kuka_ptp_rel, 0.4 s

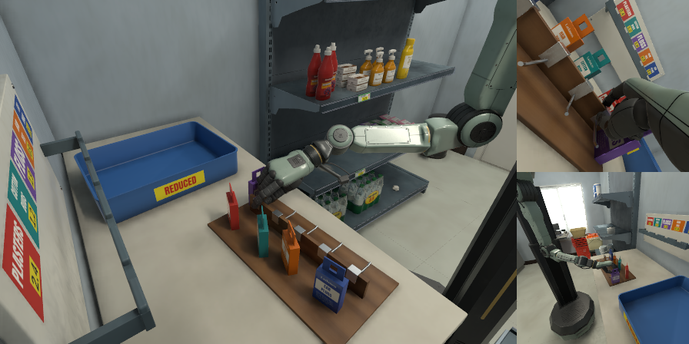R joints -29 -4 92 47 -32 -77, 504 349 46, 49 28 -82, 23 87 43, 0, tips 29 68 139, 28 99 150, 7 42 92, -13 40 81. Torso joints 784. Camera 178 892 552, 45 -70 -54, -84 -54 -1

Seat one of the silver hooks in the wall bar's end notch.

PTP_REL {A1 -0.36, A2 0.75, A3 10.31, A4 -10.57, A5 -8.02, A6 13.03}
